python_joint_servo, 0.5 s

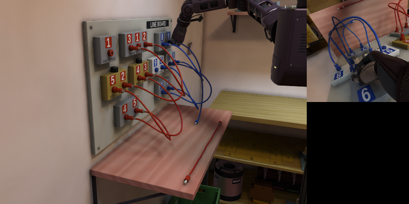R joints -37 121 21 74 100 -59 -97, 509 -551 396, 35 -79 -50, 10 56 -82, 8, tips 13 24 105, 13 54 106, 6 36 62, -8 34 55, -18 33 50. Torso joints 876. Base. Camera 298 962 547, 21 -93 -30, -98 -22 0
arm.servo_j([-0.644, 2.110, 0.375, 1.300, 1.746, -1.031, -1.691])
arm.gripper.move(0.008)
arm.move_thumb(0.013, 0.024, 0.105)
arm.move_index(0.013, 0.054, 0.106)
arm.move_middle(0.006, 0.036, 0.062)
arm.move_ring(-0.008, 0.034, 0.055)
arm.move_little(-0.018, 0.033, 0.050)
torso.move(0.876)
base.move(0.000, 0.000, 0.000)

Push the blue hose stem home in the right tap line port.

arm.servo_j([-0.646, 2.110, 0.375, 1.301, 1.746, -1.028, -1.689])
arm.gripper.move(0.000)
arm.move_thumb(0.013, 0.035, 0.105)
arm.move_index(0.014, 0.043, 0.106)
arm.move_little(-0.018, 0.033, 0.049)
